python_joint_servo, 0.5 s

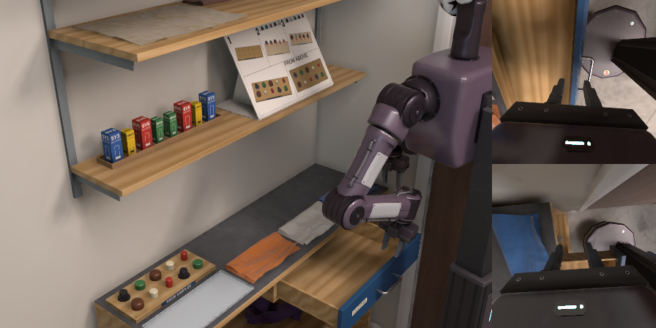R joints -10 11 -17 104 12 -92 84, 391 -205 906, 3 -12 -99, -98 -21 0, 43. L joints 2 40 -90 115 31 -74 -19, 154 78 857, 17 3 -99, -97 -19 -17, 37. Torso joints 915. Base. Camera -798 1399 1966, 71 -54 -45, -62 -79 -1
right.servo_j([-0.174, 0.193, -0.290, 1.822, 0.216, -1.612, 1.464])
right.gripper.move(0.043)
left.servo_j([0.031, 0.699, -1.577, 2.001, 0.544, -1.296, -0.323])
left.gripper.move(0.037)
torso.move(0.915)
base.move(0.000, 0.000, 0.000)

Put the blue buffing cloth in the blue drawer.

right.servo_j([-0.173, 0.193, -0.290, 1.821, 0.216, -1.612, 1.464])
left.servo_j([-0.259, 0.538, -0.987, 2.041, 0.205, -1.421, -0.498])
left.gripper.move(0.041)
